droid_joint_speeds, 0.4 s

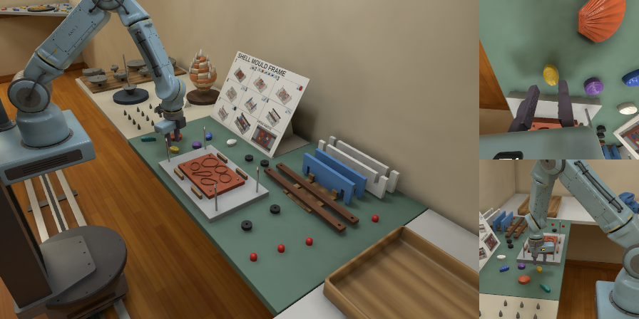R joints 15 43 -22 118 28 31 -3, 441 -236 49, 0 1 -100, 94 35 0, 32. Torso joints 511. Base. Camera 13 -1243 657, 48 68 -55, 82 -58 0

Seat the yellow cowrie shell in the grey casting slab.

[0.09, 0.13, 0.12, -0.01, 0.14, -0.16, -0.04, 0.56, 0.000, 0.000, 0.000, 0.000]
